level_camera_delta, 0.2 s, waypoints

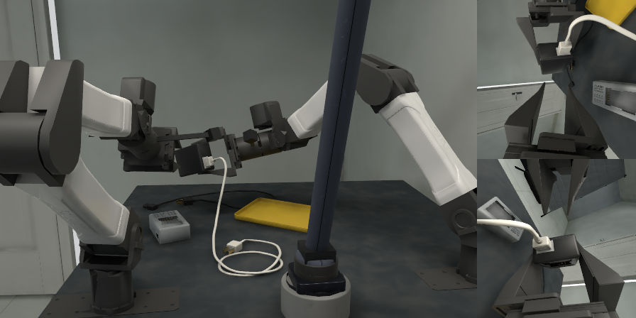R -91 216 966, -97 19 -12, -21 -95 22, 65. L -132 199 907, 3 43 90, -4 90 -43, 40. Camera 363, 0 22 98, 100 2 0

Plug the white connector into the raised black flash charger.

R528518494514495484490 L463504514495493514500
